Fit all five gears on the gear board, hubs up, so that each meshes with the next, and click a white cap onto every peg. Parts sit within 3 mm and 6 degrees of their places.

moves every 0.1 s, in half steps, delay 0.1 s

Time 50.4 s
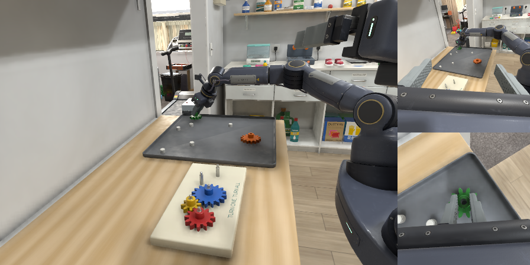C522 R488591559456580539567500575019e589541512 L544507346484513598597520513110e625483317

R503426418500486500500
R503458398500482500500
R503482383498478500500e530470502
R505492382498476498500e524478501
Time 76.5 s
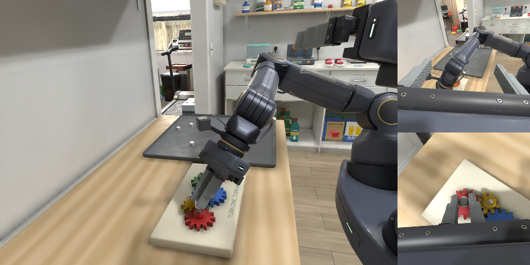C522 R493587373446580473456500590017e550531462 L544507346484513598597520513110e625482317

R502518502
R502516502
hold
R502514500
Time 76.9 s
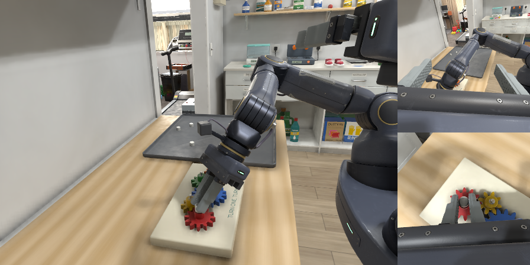C522 R493588373445579473456500590017e550533462 L545507346484513598597520513110e625482317

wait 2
R502506502
R502496502
hold
R502494500
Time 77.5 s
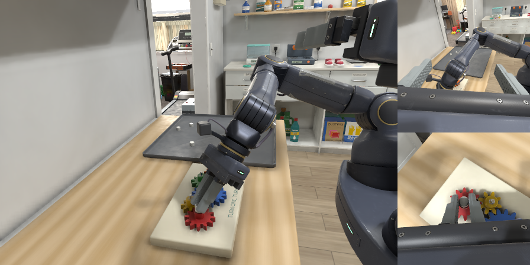C522 R493588373446579473456500590017e550533462 L544507346484513598597520513110e625483317

hold
hold
R502494500500498500515
hold
hold
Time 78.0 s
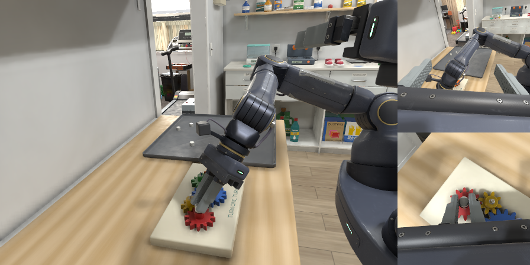C522 R493588373446580473456500590017e550533462 L544507346484513598597520513110e625483317

hold
hold
R504500502
hold
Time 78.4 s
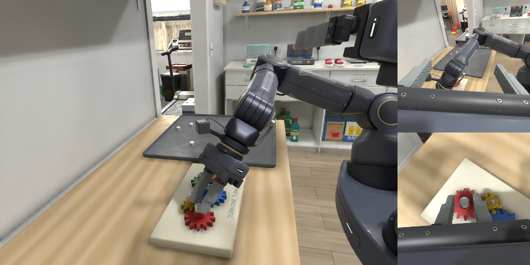C522 R493588372446580473455500589032e550533462 L544507346484513598597520513110e625483317

hold
hold
hold
R511474506
R520450515500502500500
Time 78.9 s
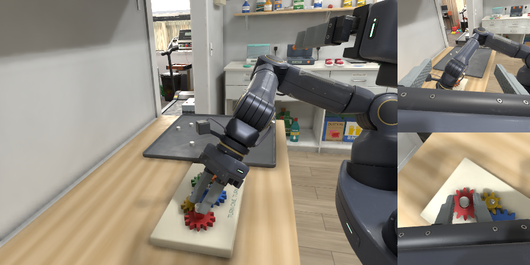C522 R494587373446580473455500589032e550532462 L544507346484513598597520513110e625483317

R525432540500506502500
R524440568500512500500
R516460595500518500500e542472564
R506488608500522498500e542486568
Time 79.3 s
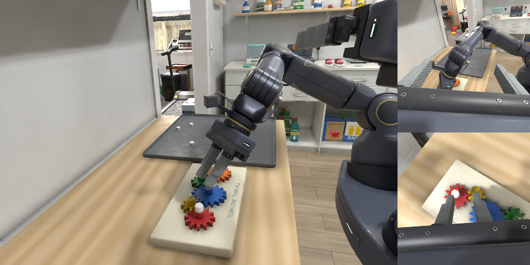C522 R497576382444580476460500592032e555525468 L544507346484513598597520513110e625483317

R501502615500524498500e546492568
R499506615500524498500e548492565
R499506615500524500500e551492561
R501506617500524500500e553492557
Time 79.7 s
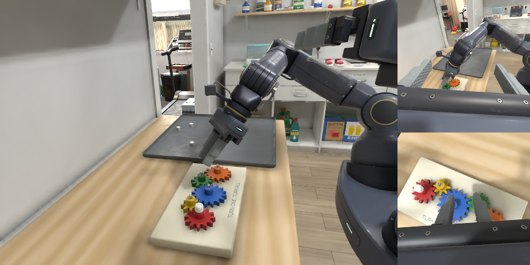C522 R497576409442580487478501598032e567522486 L544507346484513598597520513110e625482317

R501506613500524500500e552494551
R501506615502526498500e552494547
R501506615502524498500e553494541
R501506617500524498500e553496539
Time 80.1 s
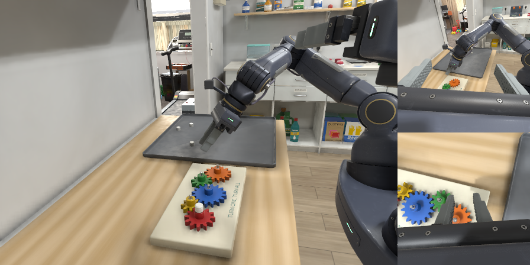C522 R497577429441580496493500600032e575521494 L544507346484513598597520513110e625482317

R501504617500524500500e554498537
R501504617500526500500e550498533
R501506615500526500500e547500528
R501506613500524500500e543500524
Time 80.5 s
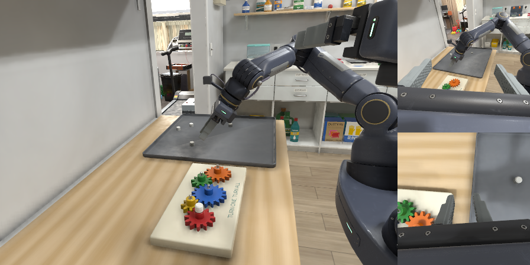C522 R496579456441581507513501599032e589521503 L544507346484513598597520513110e625482317

R501506617502524498500e542502522
R499510613500524498500e534504519
R493528600500522500500e516518518
R485546585500518500500e500532518
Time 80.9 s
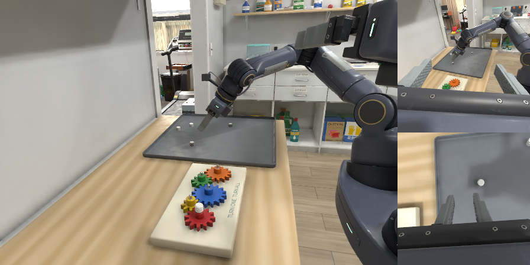C522 R496581476444581515527501596032e595521506 L544507346484513598597520513110e625483317

R479556556
R480550528502504500500
R489526507
R498508500
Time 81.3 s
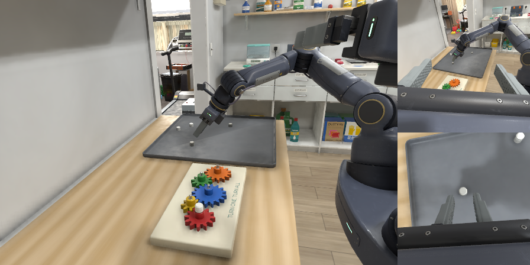C522 R492592486445581519533500594032e593528509 L544507346484513598597520513110e625482317

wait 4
R500498498
R501498496
hold
hold
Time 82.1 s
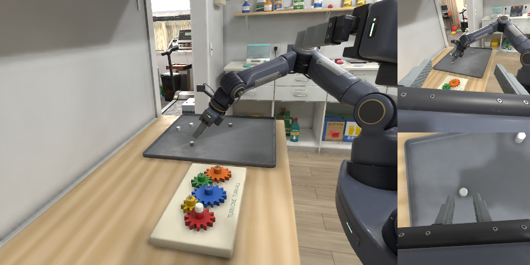C522 R491592486445581520533500594032e592529509 L544507346484513598597520513110e625482317

hold
R494512503
R485524506
R479532507
R479530507
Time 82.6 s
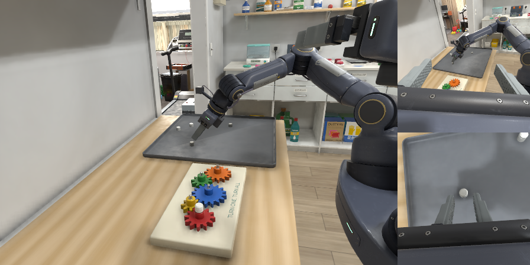C522 R490595487445581520533500594032e591531509 L544507346484513598597520513110e625482317

R483528506
R487522504
R494512503
hold
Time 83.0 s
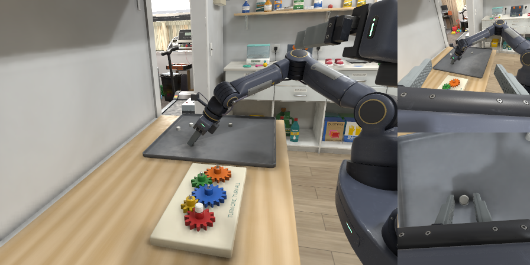C522 R486600488445581520533500594032e587535509 L544507346484513598597520513110e625482317

hold
hold
R502498500500500500468
hold
hold
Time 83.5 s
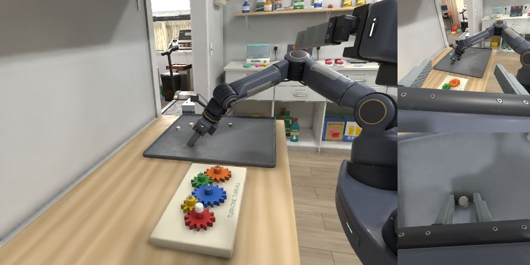C522 R485601488445581520533500594032e587535509 L544507346484513598597520513110e625482317

hold
hold
hold
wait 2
R501470494
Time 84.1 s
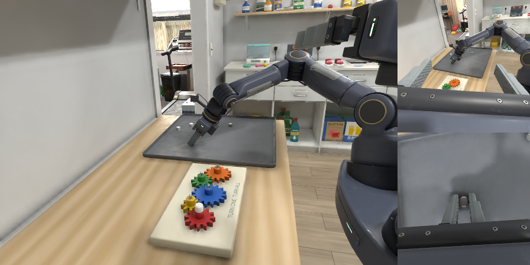C522 R485601488445581520533500594017e587535509 L544507346484513598597520513110e625482317

R502440488e505474493
R504412472500496500500e507462489
R504406452500492500500e504460484
R506424424500486500500
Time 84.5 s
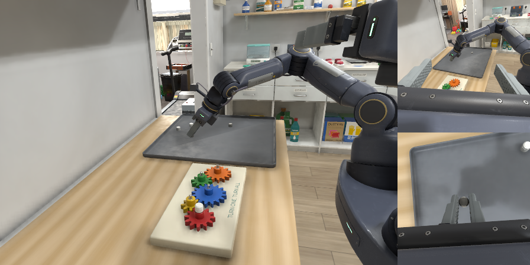C522 R486588484445581519532500595017e588530507 L544507346484513598597520513110e625482317

R507452398500478500500
R507478384500474500500
R508490376500472500500e467498478
R508496376500472500500e463504477
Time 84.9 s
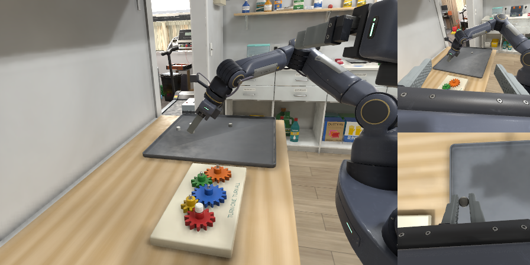C522 R487580464442581510517500599017e585524503 L544507346484513598597520513110e625482317

R509498380500472500500e461504475
R510498376498470500500e457504470
R510498378498472500500e454506466
R510498376500472500500e453506462
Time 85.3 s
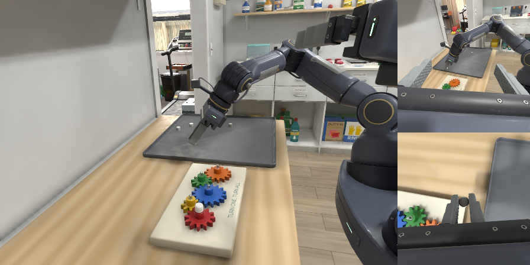C522 R488580439442581498497500600017e577525497 L544507346484513598597520513110e625482317

R510498376500472502500e449508455
R509498380500472502500e452508453
R510498378498472500500e450510449
R509500384500474500500e451512445
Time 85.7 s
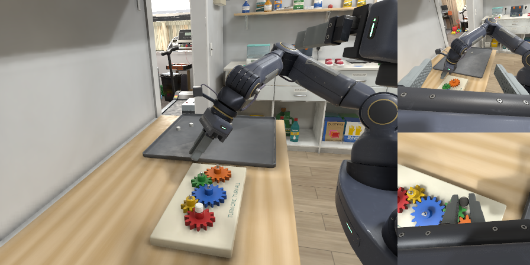C522 R490579413443581487477500597017e567526488 L544507346484513598597520513110e625482317

R511506386500478500500
R510512409500486500500
R508516426498492500500
R504514450
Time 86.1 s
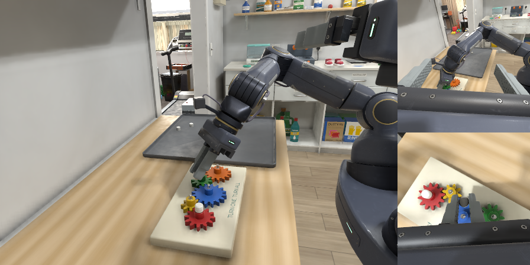C522 R492581392446581480464500593017e558528476 L544507346484513598597520513110e625482317

R504510466
R504502484500500502500
hold
hold
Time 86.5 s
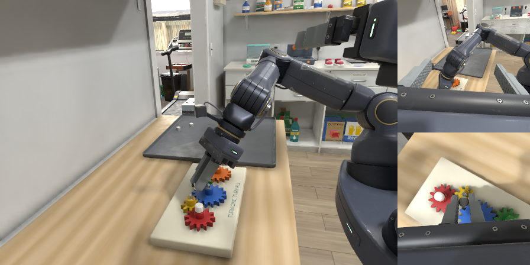C522 R492583386445581479464500593017e554529470 L544507346484513598597520513110e625482317

hold
hold
hold
R503500504
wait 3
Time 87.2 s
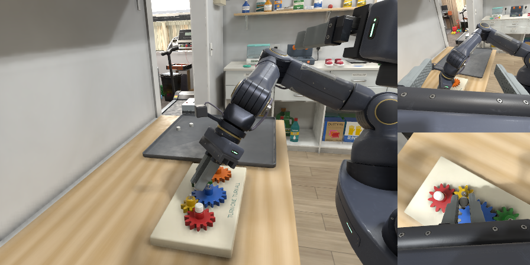C522 R493584386445581479464500593017e555529471 L544507346484513598597520513110e625482317

R487502494
R473506488
R475514489
R487516492
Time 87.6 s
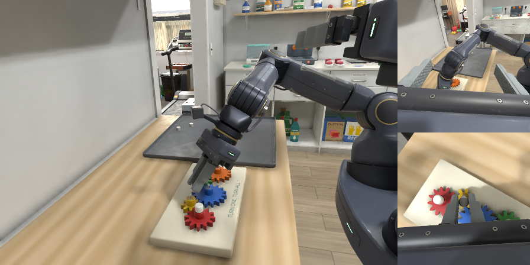C522 R490584385446581479464500593017e553530469 L544507346484513598597520513110e625482317

R498518498
R502518502
R502518502e496516503
R502516500
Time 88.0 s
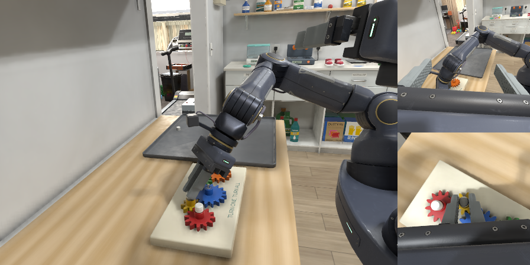C522 R488588384445581478464500593017e552533468 L544507346484513598597520513110e625482317

R502516500
hold
hold
R502506500
R502498500
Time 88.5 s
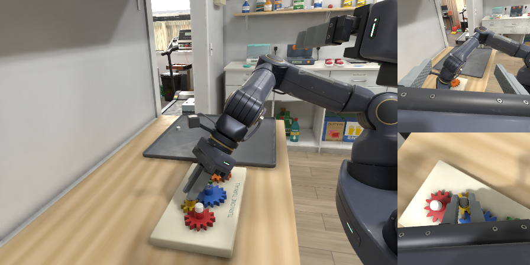C522 R488588384444580478464500593017e552533468 L544507346484513598597520513110e625482317

R502496500
hold
hold
R502494500500500500515
hold
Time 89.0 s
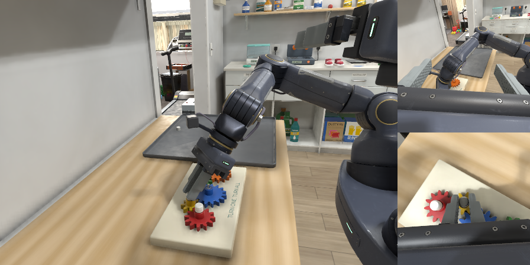C522 R488589384445581479464500593017e552533468 L544507346484513598597520513110e625482317

hold
hold
hold
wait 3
R511474506
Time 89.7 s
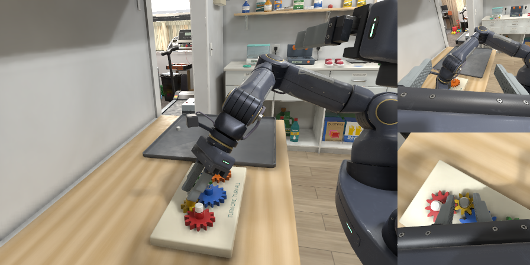C522 R488588384445581479464500593032e552533468 L544507346484513598597520513110e625482317

R520448515
R523432541500506502500
R519436571500512500500e542466550
R507460600500516500500e544480562
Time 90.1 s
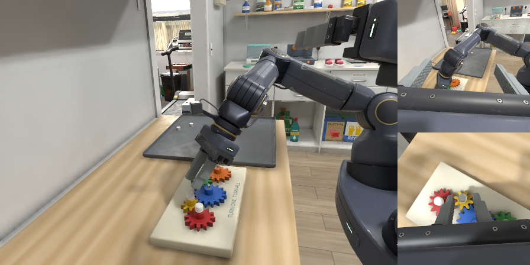C522 R491580388445581479465500594032e555528471 L544507346484513598597520513110e625482317

R497488615500520500500e546490566
R490504622500522500500e548494565
R491506620500522500500e547496557
R490504622500524500500e547498555
